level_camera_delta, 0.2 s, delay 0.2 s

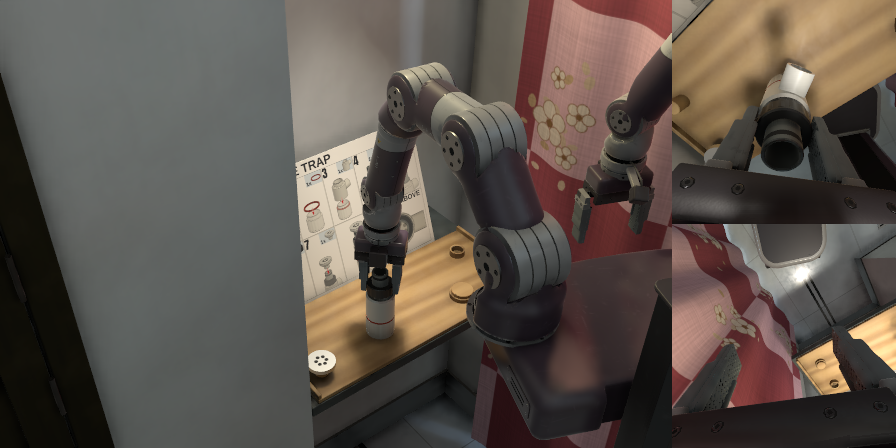R 442 849 1086, 0 100 0, -98 0 -21, 94. L 61 1048 1179, -1 100 0, 98 1 -20, 51. Base. Camera 1182, -2 61 80, 100 2 0

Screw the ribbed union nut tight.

R500500500 L500505500500611500487 B500500500
